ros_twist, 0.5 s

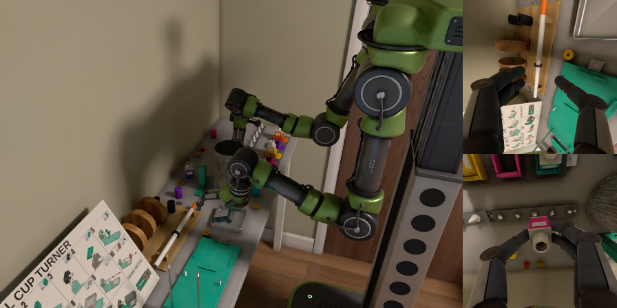R 542 -268 911, 1 2 -100, 0 100 2, 27, tips 0 -22 145, 12 22 146, -12 22 147. L 506 202 928, 71 0 -71, -71 0 -71, 47, tips 0 33 145, 12 -31 147, -12 -31 147. Base. Camera 157 1104 1751, 25 -81 -53, -95 -30 2

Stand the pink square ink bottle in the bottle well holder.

right_twist: {linear: {x: -0.170, y: -0.074, z: -0.033}, angular: {x: 0.00, y: 0.00, z: -0.04}}
right_gripper: {position: 0.012}
right_thumb: {thumb_x: 0.000, thumb_y: 0.000, thumb_z: 0.000}
right_index: {index_x: 0.000, index_y: 0.000, index_z: 0.000}
right_middle: {middle_x: 0.000, middle_y: 0.000, middle_z: 0.000}
left_twist: {linear: {x: 0.000, y: -0.001, z: 0.000}, angular: {x: 0.00, y: 0.00, z: 0.00}}
left_gripper: {position: 0.047}
left_thumb: {thumb_x: 0.000, thumb_y: 0.000, thumb_z: 0.000}
left_index: {index_x: 0.000, index_y: 0.000, index_z: 0.000}
left_middle: {middle_x: 0.000, middle_y: 0.000, middle_z: 0.000}
cmd_vel: {linear: {x: 0.000, y: 0.000}, angular: {z: 0.000}}
